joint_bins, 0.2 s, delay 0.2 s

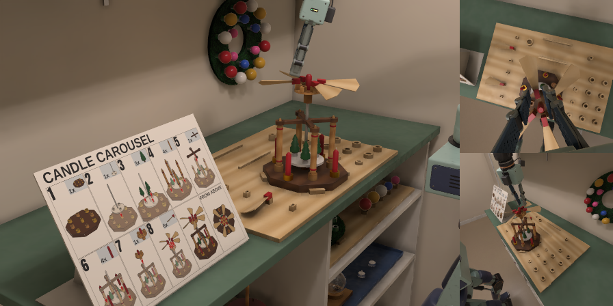R joints 62 12 73 108 -9 55 -16, 489 53 313, 22 11 -97, 49 -87 1, 28. Torso joints 415. Base. Camera -272 1395 649, 55 -76 -35, -81 -59 0

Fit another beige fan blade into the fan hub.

92 147 117 119 109 130 136 51 128 128 128 128
